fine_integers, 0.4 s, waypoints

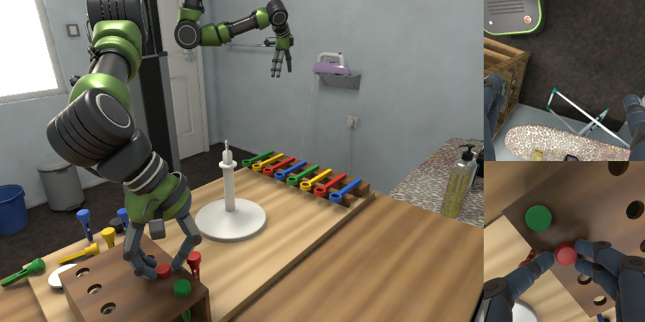R 398 -639 111, -5 -4 -100, -78 -62 7, 22, tips 0 -20 145, 12 20 146, -12 19 146. L 330 381 260, 0 0 -100, 17 99 0, 126, tips 0 75 145, 12 -74 147, -12 -74 147. Base. Camera 655 -944 449, -34 85 -41, 93 36 -3
39755,-63935,11083,27754,-13343,-391,2159,0,-1957,14488,1152,1967,14643,-1151,1856,14596,32965,38095,26031,2637,31279,-17,12610,0,7518,14543,1152,-7410,14653,-1151,-7409,14653,0,0,0

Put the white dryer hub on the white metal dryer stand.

37413,-63207,13378,27755,-13345,-397,3063,0,-2370,14487,1151,2360,14642,-1152,2347,14596,32983,38125,26017,2635,31268,-22,12610,0,7519,14543,1151,-7410,14652,-1151,-7410,14652,27,24,2
